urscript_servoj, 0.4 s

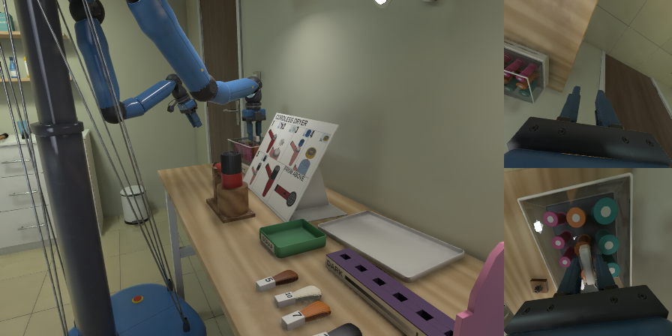R joints -15 34 62 0 -96 120, 616 -68 147, 0 1 -100, 97 -26 0, 28. L joints 7 1 116 8 -93 -8, 513 238 193, 41 -9 -91, 7 100 -7, 30. Torso joints 785. Base. Camera -310 -1094 377, 64 72 -26, 74 -67 -3
servoj([-0.2653, 0.5975, 1.0907, 0.0075, -1.6819, 2.0958]) # right
rq_move(178) # right
servoj([0.1247, 0.0147, 2.0165, 0.1446, -1.6147, -0.1409]) # left
rq_move(173) # left
set_torso([0.785])
set_base([0.000, 0.000, 0.0000])

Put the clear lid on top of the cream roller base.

servoj([-0.2648, 0.5957, 1.1409, 0.0092, -1.7302, 2.1035]) # right
rq_move(69) # right
set_base([0.000, 0.000, 0.0003])
